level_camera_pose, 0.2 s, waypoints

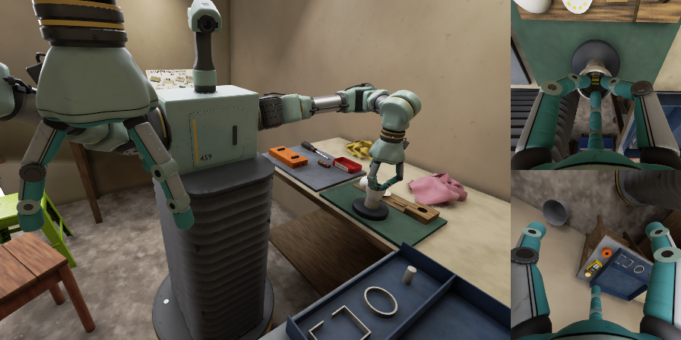R -140 155 234, 0 100 0, 83 0 55, 142, tips 0 -82 147, 71 41 147, -71 41 147. L 392 379 662, 1 100 1, 89 -1 -45, 18, tips 0 17 145, 15 -8 145, -15 -9 145. Base. Camera 489, 1 46 89, 100 -3 0
R465539308500600500583500555142t500500500i500500500m500500500 L598595416501600501589499455018t500500500i500500500m500500500 B500500500

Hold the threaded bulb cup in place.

L598594416501600501589499455031t500506501i506496502m496498501
